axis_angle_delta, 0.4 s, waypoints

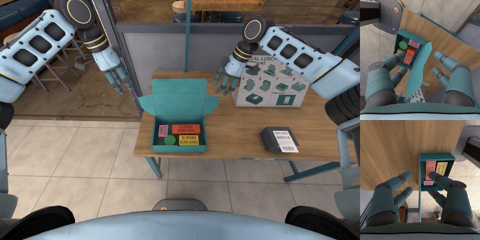R 561 -172 1061, -1 25 -97, -100 1 1, 32, tips 19 -24 131, 19 24 131, -19 24 131, -19 -24 131. L 518 207 1112, -1 -20 -98, 91 40 -9, 55, tips 19 36 131, 19 -36 131, -19 -36 131, -19 36 131. Base. Head 0 54. Camera 127 1 1431, 58 0 -81, 0 -100 0

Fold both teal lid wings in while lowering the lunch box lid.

right position: 0.0 -0.1 0.0; rotation: 0.83 0.54 0.14 0.1; gripper: 3.2; thumb: 0.0 0.0 0.0; index: 0.0 0.1 0.0; middle: 0.0 0.0 0.0; ring: 0.0 0.0 0.0
left position: 4.4 -2.3 -5.2; rotation: -0.15 -0.21 -0.97 24.1; gripper: 5.5; thumb: 0.0 0.0 0.0; index: 0.0 0.0 0.0; middle: 0.0 0.1 0.0; ring: 0.0 0.0 0.0
base: 0.0 0.0 0.0
